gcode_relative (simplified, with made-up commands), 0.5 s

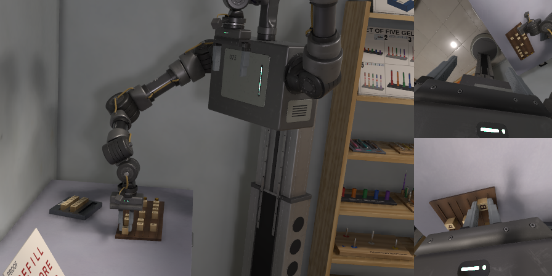R 438 -201 785, 0 0 -100, 80 -60 0, 21. L 299 105 1378, 0 0 -100, 0 -100 0, 110. Camera 1383 1297 1562, -63 -74 -24, -77 63 8

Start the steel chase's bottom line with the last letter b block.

T1 G91 G1 X-1.0 Y-21.3 Z44.5 A0.0 B0.4 C-0.4 S0.0
